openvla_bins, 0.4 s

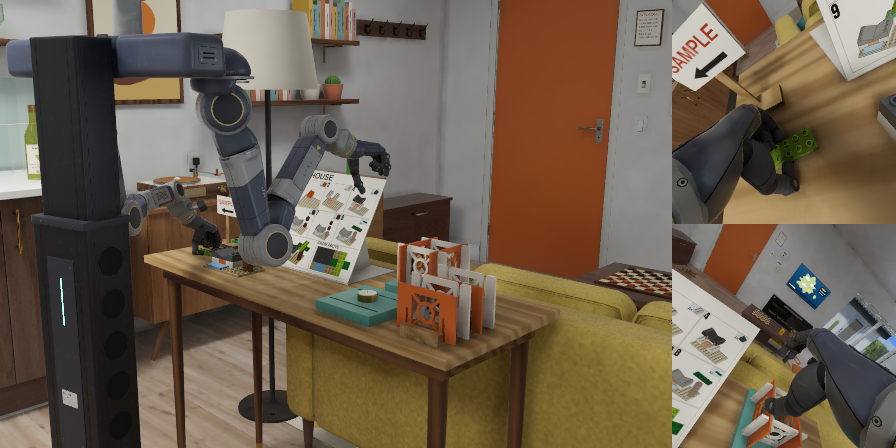R 92 -112 1761, 32 82 48, 65 -55 52, 70, tips 14 4 124, 24 90 125, 6 89 125, -10 41 66, -22 39 59. L -396 96 2167, 6 99 16, -59 16 -79, 19, tips 16 -19 106, 18 -63 108, 6 -44 74, -10 -40 66, -21 -39 60. Base. Camera 523, 0 -98 -20

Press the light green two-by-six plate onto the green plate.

128 128 128 128 128 128 186 128 128 128 128 128 128 128 128 128 128 128 128 128 128 128 128 125 127 128 128 128 3 129 120 127 129 136 125 128 128 124 128 128 124 129 128 126 128 128 128
